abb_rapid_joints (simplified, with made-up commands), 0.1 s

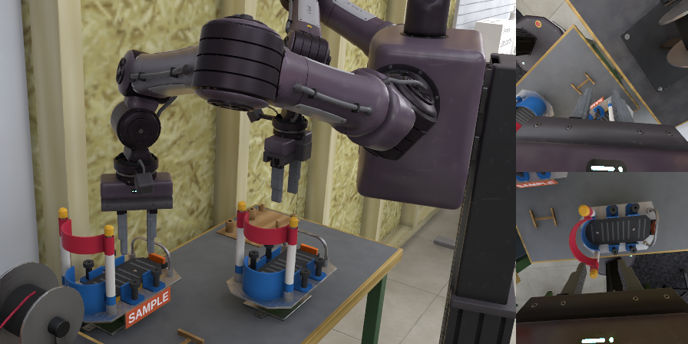R joints 116 18 -103 133 -70 14 40, 297 -16 287, 0 0 -100, -27 -96 0, 52. L joints 126 54 -130 110 -74 15 -99, 465 299 278, 0 -1 -100, 87 50 0, 32. Torso joints 779. Base. Camera 19 1149 760, 26 -90 -34, -95 -30 5
T_ROB_R: MoveAbsJ [115.9,18.4,-102.7,132.6,-69.7,14.4,40.1], v10, fine, tool0;
T_ROB_R: g_MoveTo 52.4;
T_ROB_L: MoveAbsJ [126.4,54.5,-130.4,110.0,-73.9,15.1,-99.5], v10, fine, tool0;
T_ROB_L: g_MoveTo 31.8;
Set_torso [778.7];
Set_base [0.0,0.0,0.0];

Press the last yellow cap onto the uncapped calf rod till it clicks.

T_ROB_R: MoveAbsJ [122.0,26.6,-106.4,131.7,-69.4,19.6,30.5], v400, fine, tool0;
T_ROB_R: g_MoveTo 80.2;
T_ROB_L: MoveAbsJ [126.5,54.6,-130.5,110.0,-73.9,15.1,-99.5], v10, fine, tool0;
Set_base [-0.1,-0.1,0.0];
